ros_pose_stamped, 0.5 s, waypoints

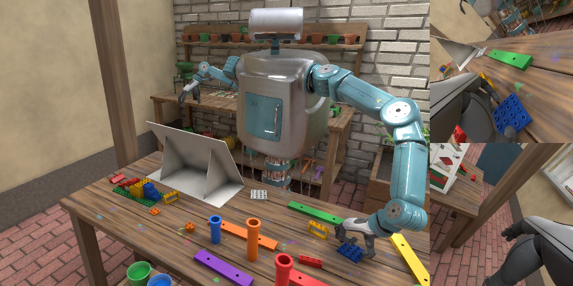R 97 -581 217, 0 0 -100, 97 -26 0, 96, tips 15 -12 123, 21 106 124, 4 106 125. L 326 522 16, -1 0 -100, 5 100 0, 35, tips 15 -12 111, 15 -81 112, 6 -43 75. Base. Camera 1058 738 654, -60 -69 -40, -75 66 -2
right_pose: {position: {x: 0.0969, y: -0.5810, z: 0.2169}, orientation: {x: -0.794, y: -0.608, z: -0.001, w: 0.000}}
right_gripper: {position: 0.0960}
right_thumb: {thumb_x: 0.0150, thumb_y: -0.0120, thumb_z: 0.1231}
right_index: {index_x: 0.0212, index_y: 0.1057, index_z: 0.1242}
right_middle: {middle_x: 0.0040, middle_y: 0.1063, middle_z: 0.1253}
left_pose: {position: {x: 0.3261, y: 0.5222, z: 0.0164}, orientation: {x: -0.027, y: -1.000, z: 0.002, w: 0.004}}
left_gripper: {position: 0.0348}
left_thumb: {thumb_x: 0.0154, thumb_y: -0.0124, thumb_z: 0.1112}
left_index: {index_x: 0.0151, index_y: -0.0811, index_z: 0.1118}
left_middle: {middle_x: 0.0065, middle_y: -0.0433, middle_z: 0.0747}
base: {forward: 0.0000, left: 0.0000, turn_left: 0.000}

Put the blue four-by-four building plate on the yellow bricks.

right_pose: {position: {x: 0.0968, y: -0.5810, z: 0.2169}, orientation: {x: -0.794, y: -0.609, z: -0.001, w: 0.000}}
left_pose: {position: {x: 0.3261, y: 0.5219, z: 0.0037}, orientation: {x: -0.027, y: -1.000, z: 0.001, w: 0.004}}
left_gripper: {position: 0.0277}
left_thumb: {thumb_x: 0.0164, thumb_y: -0.0174, thumb_z: 0.1062}
left_index: {index_x: 0.0161, index_y: -0.0761, index_z: 0.1068}
left_middle: {middle_x: 0.0065, middle_y: -0.0434, middle_z: 0.0748}
base: {forward: 0.0001, left: -0.0001, turn_left: 0.000}
